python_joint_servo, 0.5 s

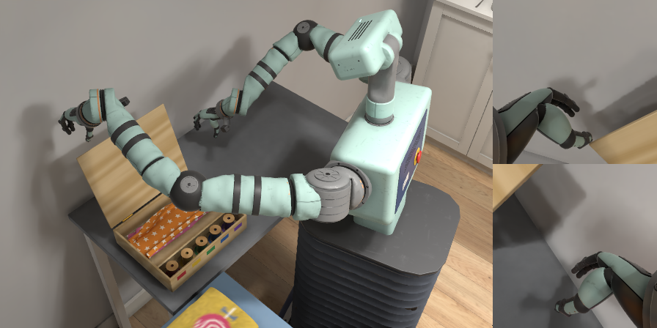R joints 92 41 -103 91 56 -63 116, 595 -91 101, 14 -1 -99, 99 0 14, 53, tips 12 6 105, 18 72 105, 3 73 106. L joints 87 52 -47 55 84 -77 42, 722 307 368, 19 0 -98, -98 0 -19, 40, tips 13 -13 104, 18 -65 105, 3 -65 105. Torso joints 255. Base. Camera -153 1012 1332, 33 -61 -72, -88 -47 -1
right.servo_j([1.606, 0.712, -1.800, 1.589, 0.970, -1.102, 2.029])
right.gripper.move(0.053)
right.move_thumb(0.012, 0.006, 0.105)
right.move_index(0.018, 0.072, 0.105)
right.move_middle(0.003, 0.073, 0.106)
left.servo_j([1.525, 0.908, -0.827, 0.963, 1.465, -1.344, 0.731])
left.gripper.move(0.040)
left.move_thumb(0.013, -0.013, 0.104)
left.move_index(0.018, -0.065, 0.105)
left.move_middle(0.003, -0.065, 0.105)
torso.move(0.255)
base.move(0.000, 0.000, 0.000)

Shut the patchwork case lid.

right.servo_j([1.607, 0.714, -1.799, 1.591, 0.969, -1.102, 2.030])
right.move_thumb(0.013, 0.006, 0.105)
right.move_index(0.018, 0.072, 0.106)
right.move_middle(0.003, 0.073, 0.105)
left.servo_j([1.527, 0.908, -0.827, 0.965, 1.464, -1.345, 0.733])
base.move(0.001, 0.000, 0.000)
